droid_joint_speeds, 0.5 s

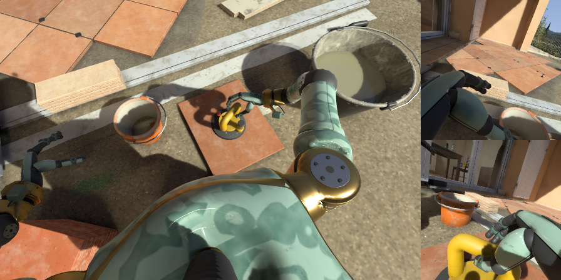R joints 78 45 10 57 -112 73 62, 378 -258 126, -1 64 -76, 84 42 34, 32, tips 13 20 104, 18 65 105, 3 63 105. L joints 139 41 -25 125 -69 58 68, 397 229 292, 36 -79 -49, -91 -40 -2, 81, tips 13 10 103, 18 -89 104, 3 -89 105. Torso joints 24. Camera 103 -25 738, 32 -16 -93, -44 -90 0

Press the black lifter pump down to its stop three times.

[0.23, 0.16, -0.03, 0.25, -0.17, -0.09, -0.05, 0.54, 0.000, 0.000, 0.000, 0.000, -0.007, 0.000, 0.000, -0.006, 0.000, 0.00, 0.00, 0.00, 0.00, 0.00, 0.00, 0.00, 0.00, 0.000, 0.000, 0.000, 0.000, 0.000, 0.000, 0.000, 0.000, 0.000, -0.001]
